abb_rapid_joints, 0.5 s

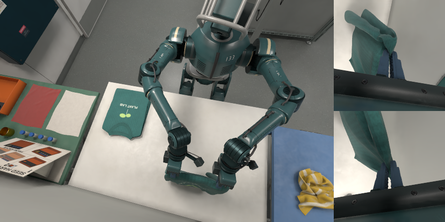R joints 114 11 -105 53 -86 71 -48, 685 -91 1180, 54 1 -84, 84 1 54, 7. L joints 114 11 -104 53 92 -73 -47, 681 92 1180, 53 1 -85, 85 1 53, 5. Torso joints 417. Base. Camera 676 -77 1886, -33 -14 -93, -23 97 -6
T_ROB_R: MoveAbsJ [114.1,11.2,-105.2,53.1,-86.4,71.1,-48.3], vmax, fine, tool0;
T_ROB_R: g_MoveTo 7.2;
T_ROB_L: MoveAbsJ [113.8,11.1,-104.0,53.2,92.4,-72.8,-46.9], vmax, fine, tool0;
T_ROB_L: g_MoveTo 4.9;
Set_torso [416.9];
Set_base [0.0,0.0,0.0];

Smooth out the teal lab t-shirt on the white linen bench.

T_ROB_R: MoveAbsJ [114.2,11.4,-105.2,53.4,-86.4,71.1,-48.0], vmax, fine, tool0;
T_ROB_R: g_MoveTo 5.2;
T_ROB_L: MoveAbsJ [113.9,11.2,-104.0,53.4,92.3,-72.8,-46.9], vmax, fine, tool0;
T_ROB_L: g_MoveTo 0.0;
Set_base [-6.6,-53.5,0.1];
